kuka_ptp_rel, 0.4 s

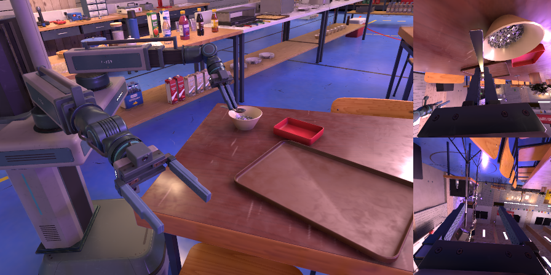R joints 49 3 11 0 -10 0, 476 -660 972, 64 -74 -18, 76 66 0, 80. L joints -3 34 59 45 -70 -71, 615 -20 855, 30 -68 -67, 91 41 0, 8. Torso joints 525. Camera 526 -982 1276, -1 87 -49, 100 -2 -6

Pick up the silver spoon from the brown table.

L: PTP_REL {A1 -0.39, A2 0.3, A3 0.0, A4 -5.62, A5 10.15, A6 12.50}
L: GRIP(0.1)
